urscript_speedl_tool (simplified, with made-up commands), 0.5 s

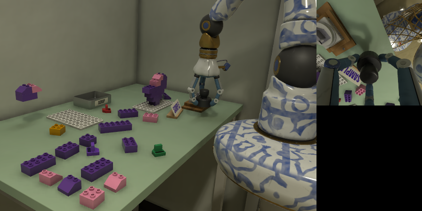R 171 259 923, 0 100 2, 0 2 -100, 49, tips 0 -33 146, 29 17 146, -27 16 146. Base. Camera 323, 2 30 95, 100 -5 0

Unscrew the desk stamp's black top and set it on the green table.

speedl(in_tool([0.000, 0.007, 0.085, 0.00, 0.00, 0.02]), a=5)
rq_move(194)
set_thumb([0.000, 0.000, 0.000])
set_index([0.000, 0.000, 0.000])
set_middle([0.000, 0.000, 0.000])
set_base([0.000, 0.000, 0.000])
